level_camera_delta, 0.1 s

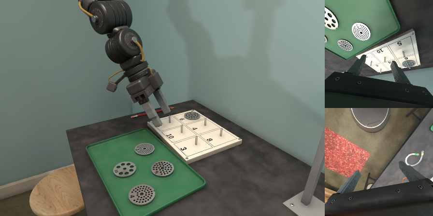R -96 137 -33, 0 100 0, 30 0 95, 110. L -9 274 551, 44 89 -13, 29 -1 96, 71. Camera 356, -1 42 91, 100 3 0

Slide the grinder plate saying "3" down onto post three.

R500500500 L469506463500500500500
